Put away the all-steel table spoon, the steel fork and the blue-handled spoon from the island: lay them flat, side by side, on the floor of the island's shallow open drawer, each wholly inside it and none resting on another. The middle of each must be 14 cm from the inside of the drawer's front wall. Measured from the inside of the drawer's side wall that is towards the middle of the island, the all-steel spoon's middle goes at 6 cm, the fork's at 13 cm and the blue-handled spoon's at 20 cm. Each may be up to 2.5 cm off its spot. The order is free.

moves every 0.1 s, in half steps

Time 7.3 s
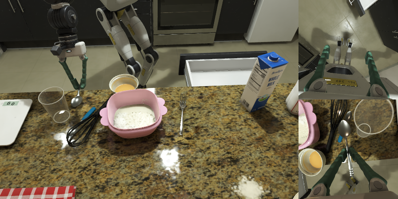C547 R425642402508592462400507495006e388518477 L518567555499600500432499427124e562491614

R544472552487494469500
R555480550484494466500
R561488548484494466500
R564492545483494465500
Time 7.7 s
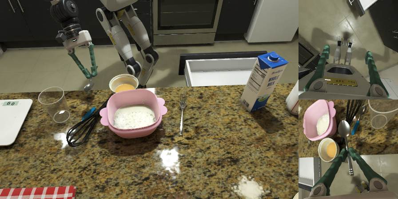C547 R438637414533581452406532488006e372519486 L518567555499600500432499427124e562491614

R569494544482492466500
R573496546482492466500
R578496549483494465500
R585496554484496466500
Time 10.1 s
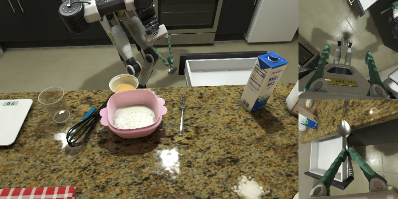C547 R518651450542575448410541485006e418597462 L518567555500600500432500427124e562491614

R538516507508502512500e571448485
R538516507508502512500e570458493
R554524512509502516500e597454500
R579534517512502524500e635446511
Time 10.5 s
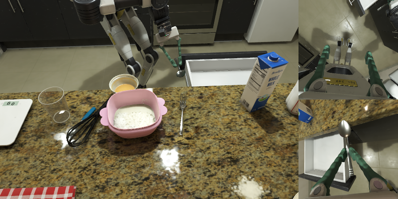C547 R529656452533582453406531489006e435587460 L518567555500600500432500427124e562491614

R593538521513504528500e654444527
R591536520512504527500e648448542
R581536518511504522500e633456552
R567542517511504519500e613470556
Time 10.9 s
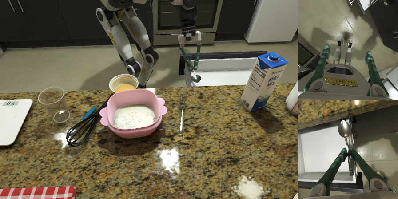C547 R547665456514591460401513494006e467576468 L518567555500600500432500427124e562491614

R561546514509504516500e604482564
R553552510507502515500e594500567
R545558507505502512500e575522565
R535566507505502509500
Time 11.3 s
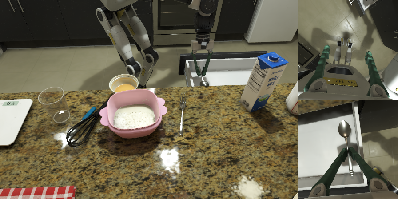C547 R557674458504593465400503496006e487576482 L518567555500600500432500427124e562491614

R525572505502502506500
R515580503
R506580500
R500562500
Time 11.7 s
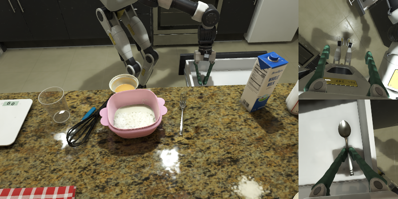C547 R561692459501594466400500497006e496587494 L518567555500600500432500427124e562491614

R499538498500500500500
R500516500
hold
hold
hold
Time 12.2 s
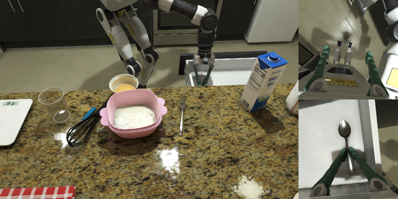C547 R561695459501594466400500497006e497590496 L518567555500600500432499427124e562491614

R500500500500500500526
hold
hold
hold
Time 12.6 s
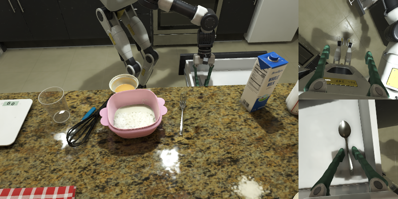C547 R561695459501594466400500497032e497590496 L518567555500600500432499427124e562491614

hold
hold
R500490500
R500468500
R499442498
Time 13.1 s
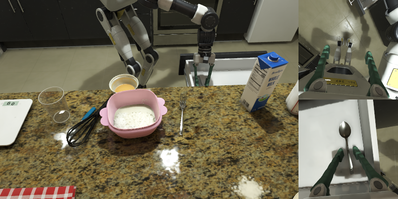C547 R561694459501594466400500497033e496588494 L518567555500600500432499427124e562491614

R498418494
R491404484498502501500
R487398472494504502500e491428477
R481404459491504502500e490422479
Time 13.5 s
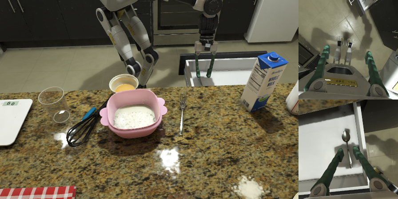C547 R560676456501593465400500498033e493575487 L518567555500600500432499427124e562491614

R475410443488506502500e486428480
R468422431488508502500e482438481
R461432420488508502500e478452480
R459442411487508503500e473468481
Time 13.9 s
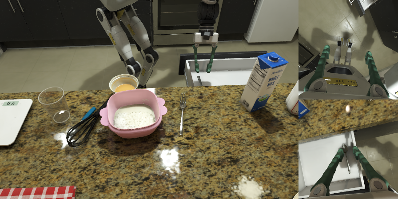C547 R553656441498590456400499503033e488562483 L518567555500600500432499427124e562491614

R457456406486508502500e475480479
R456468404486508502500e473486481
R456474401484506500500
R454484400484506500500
